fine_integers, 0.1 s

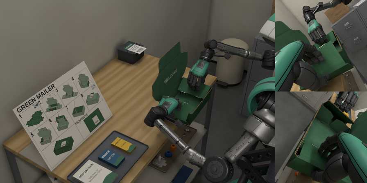R 462 -124 864, 0 8 -100, 3 100 8, 44, tips 15 15 124, 21 74 125, 4 74 125, -12 70 122, -27 72 109. L 459 145 886, 1 -51 -86, -3 86 -51, 33, tips 16 -28 123, 21 -75 125, 4 -78 125, -13 -81 121, -27 -82 110. Base. Camera -69 1288 1954, 43 -67 -60, -85 -53 -1
46231,-12420,86411,-509,-31355,-1287,4375,1456,1514,12417,2088,7386,12471,383,7391,12508,-1231,6975,12162,-2747,7224,10894,45874,14463,88550,-430,30266,-8271,3322,1582,-2805,12273,2053,-7466,12508,408,-7788,12459,-1275,-8089,12132,-2734,-8190,10955,0,0,0

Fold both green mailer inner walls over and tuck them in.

46246,-12411,86355,-514,-31344,-1266,4284,1415,1602,12403,2087,7458,12520,387,7317,12519,-1234,6968,12165,-2754,7204,10894,45863,12716,89001,-357,30095,-9001,4549,1490,-1532,12466,2111,-7871,12549,408,-7837,12558,-1275,-7894,12132,-2740,-8081,10954,-2,1,-3
